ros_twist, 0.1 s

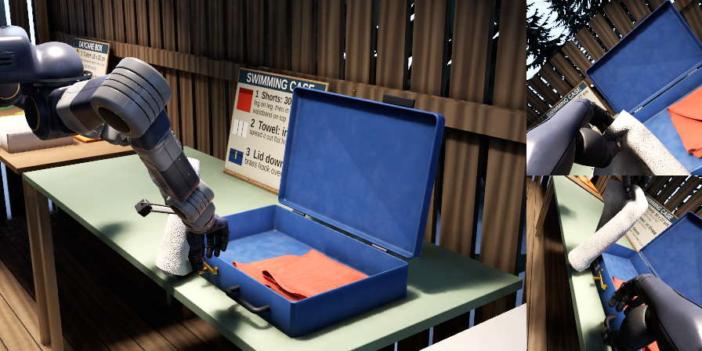R 341 -261 144, 12 13 -98, 66 73 18, 32, tips 14 24 124, 21 70 125, 4 71 125, -13 71 122, -28 72 109. L 413 -16 283, 45 0 -89, -89 1 -45, 0, tips 18 -45 121, 23 -63 127, 5 -58 126, -13 -52 122, -28 -54 109. Base. Camera -327 -1423 716, 56 78 -28, 81 -58 -1

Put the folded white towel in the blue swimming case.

right_twist: {linear: {x: -0.016, y: -0.002, z: 0.005}, angular: {x: 0.00, y: 0.00, z: 0.00}}
right_gripper: {position: 0.032}
right_thumb: {thumb_x: 0.000, thumb_y: 0.000, thumb_z: 0.000}
right_index: {index_x: 0.000, index_y: 0.000, index_z: 0.000}
right_middle: {middle_x: 0.000, middle_y: 0.000, middle_z: 0.000}
right_ring: {ring_x: 0.000, ring_y: 0.000, ring_z: 0.000}
right_little: {little_x: 0.000, little_y: 0.000, little_z: 0.000}
left_twist: {linear: {x: -0.018, y: -0.002, z: 0.007}, angular: {x: 0.00, y: 0.00, z: 0.00}}
left_gripper: {position: 0.000}
left_thumb: {thumb_x: 0.000, thumb_y: 0.000, thumb_z: 0.000}
left_index: {index_x: 0.000, index_y: 0.000, index_z: 0.000}
left_middle: {middle_x: 0.000, middle_y: 0.000, middle_z: 0.000}
left_ring: {ring_x: 0.000, ring_y: 0.000, ring_z: 0.000}
left_little: {little_x: 0.000, little_y: 0.000, little_z: 0.000}
cmd_vel: {linear: {x: 0.106, y: 0.011}, angular: {z: 0.00}}
